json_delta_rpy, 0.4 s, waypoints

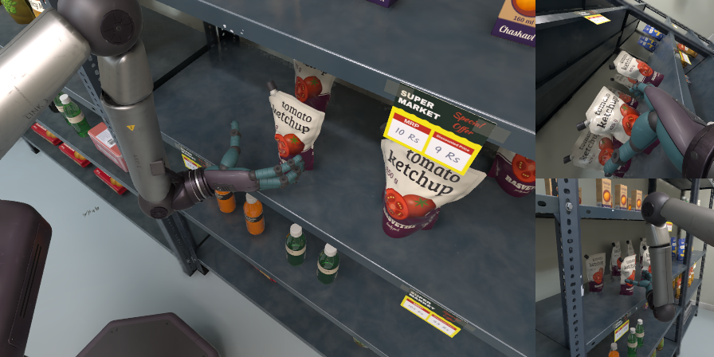R 260 -477 1038, 67 -70 25, -73 -69 2, 96, tips 15 -31 112, 21 124 112, 4 124 114, -13 125 110, -29 121 89. Camera -241 -441 1583, 60 -4 -80, -12 -99 -5

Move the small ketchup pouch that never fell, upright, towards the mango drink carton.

{"arm": {"position": {"x": 78.1, "y": 66.4, "z": -0.1}, "rotation": {"roll": 6.5, "pitch": 4.7, "yaw": -4.3}, "thumb": {"thumb_x": -0.3, "thumb_y": -0.5, "thumb_z": -0.3}, "middle": {"middle_x": -0.1, "middle_y": 0.1, "middle_z": -0.1}, "ring": {"ring_x": 0.1, "ring_y": 0.2, "ring_z": -0.1}, "little": {"little_x": 0.2, "little_y": -0.6, "little_z": -0.2}}}
